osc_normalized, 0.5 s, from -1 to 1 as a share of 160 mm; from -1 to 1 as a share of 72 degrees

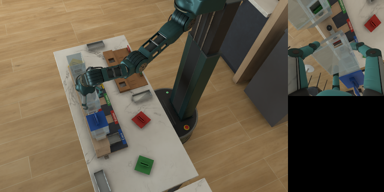R 654 152 306, 0 -1 -100, -51 86 -1, 92, tips 0 -57 153, 44 25 152, -48 28 152. Base. Camera 710 849 1347, -26 -49 -83, -92 38 6

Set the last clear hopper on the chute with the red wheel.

[0.003, -0.002, -0.043, 0.000, 0.000, 0.000, -0.04, 0.000, 0.000, 0.000, 0.000, 0.000, 0.000, 0.000, 0.000, 0.000, 0.000, 0.000, 0.000]
